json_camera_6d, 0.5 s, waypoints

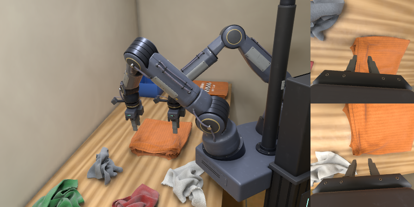R 99 117 1313, 8 86 50, 27 -51 82, 35. L -91 108 1357, 10 82 56, 26 -56 78, 32. Base. Camera 809, -5 -91 -41
{"right": {"position": [0.099, 0.117, 1.313], "rotation": [-0.960, -0.068, 0.272, 0.268, -0.506, 0.820], "gripper": 0.035}, "left": {"position": [-0.091, 0.108, 1.357], "rotation": [-0.959, -0.068, 0.274, 0.263, -0.564, 0.782], "gripper": 0.032}, "base": [0.000, 0.000, 0.000]}

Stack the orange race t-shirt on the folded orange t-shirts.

{"right": {"position": [0.099, 0.117, 1.314], "rotation": [-0.960, -0.067, 0.272, 0.268, -0.505, 0.820], "gripper": 0.035}, "left": {"position": [-0.091, 0.108, 1.358], "rotation": [-0.959, -0.067, 0.274, 0.263, -0.564, 0.783], "gripper": 0.032}, "base": [0.069, -0.044, -0.007]}
